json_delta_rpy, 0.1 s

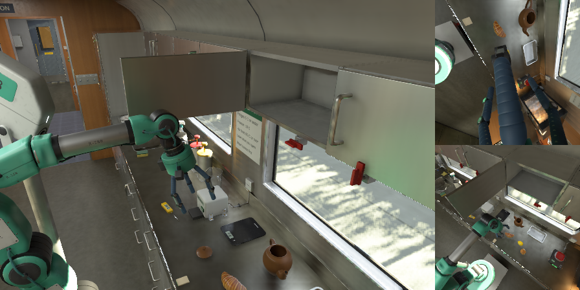R 470 -36 1436, 28 -10 -95, 89 40 22, 109. Camera 189 -824 2017, 38 83 -41, 91 -42 -1

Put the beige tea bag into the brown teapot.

{"arm": {"position": {"x": -0.5, "y": 3.1, "z": -22.5}, "rotation": {"roll": 1.6, "pitch": -1.0, "yaw": -3.7}, "grip": 0.84}}
